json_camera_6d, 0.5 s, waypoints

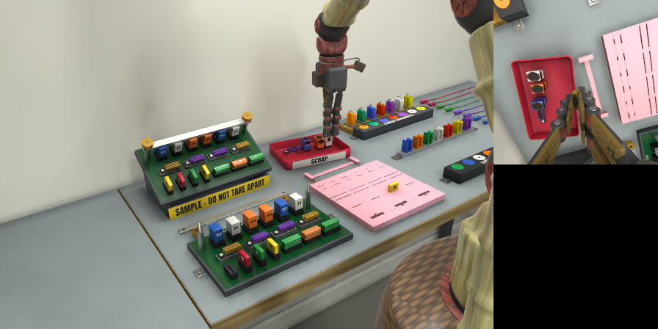R 228 -99 1217, 6 89 44, 27 41 -87, 7. Base. Camera 589, -6 -89 -46
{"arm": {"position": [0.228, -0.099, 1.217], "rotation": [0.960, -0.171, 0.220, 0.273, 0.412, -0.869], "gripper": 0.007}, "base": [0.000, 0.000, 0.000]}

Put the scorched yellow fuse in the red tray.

{"arm": {"position": [0.257, -0.107, 1.270], "rotation": [0.945, -0.196, 0.262, 0.322, 0.410, -0.853], "gripper": 0.000}, "base": [0.000, 0.000, 0.000]}
